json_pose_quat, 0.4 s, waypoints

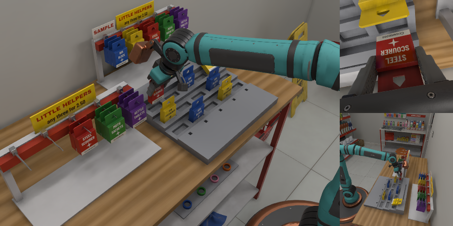R 706 -101 136, 40 -14 -91, 34 94 1, 57. Camera 313 716 854, 28 -68 -68, -91 -40 2
{"arm": {"position": [0.706, -0.101, 0.136], "rotation": [0.213, 0.167, 0.962, -0.034], "gripper": 0.057}}

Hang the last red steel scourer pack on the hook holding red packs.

{"arm": {"position": [0.682, -0.070, 0.215], "rotation": [0.212, 0.167, 0.962, -0.035], "gripper": 0.055}}
